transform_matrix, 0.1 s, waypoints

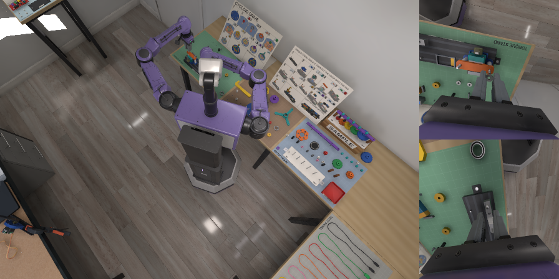R 426 158 74, 0 0 -100, -88 48 0, 21. L 572 353 112, 0 0 -100, 47 88 0, 17. Base. Camera -390 -181 1374, 28 13 -95, 33 -94 -4
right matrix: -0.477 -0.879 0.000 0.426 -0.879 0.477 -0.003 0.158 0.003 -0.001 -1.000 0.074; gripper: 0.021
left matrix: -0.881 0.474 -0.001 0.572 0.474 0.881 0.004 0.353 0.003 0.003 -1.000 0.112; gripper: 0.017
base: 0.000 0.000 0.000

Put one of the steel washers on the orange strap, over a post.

right matrix: -0.485 -0.875 0.000 0.426 -0.875 0.485 -0.003 0.158 0.002 -0.001 -1.000 0.074
left matrix: -0.874 0.486 -0.004 0.567 0.486 0.874 0.003 0.356 0.005 0.000 -1.000 0.110; gripper: 0.009
base: 0.000 0.000 0.001
